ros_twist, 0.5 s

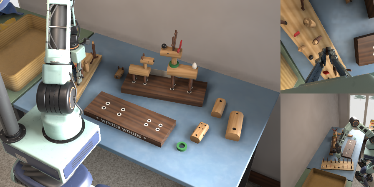R 398 248 62, 0 0 -100, 1 -100 0, 10. Base. Camera -602 -708 1208, 63 38 -68, 51 -86 -2

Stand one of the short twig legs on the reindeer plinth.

twist: {linear: {x: -0.008, y: -0.091, z: 0.088}, angular: {x: 0.00, y: 0.00, z: 0.00}}
gripper: {position: 0.000}
cmd_vel: {linear: {x: 0.000, y: 0.000}, angular: {z: 0.000}}
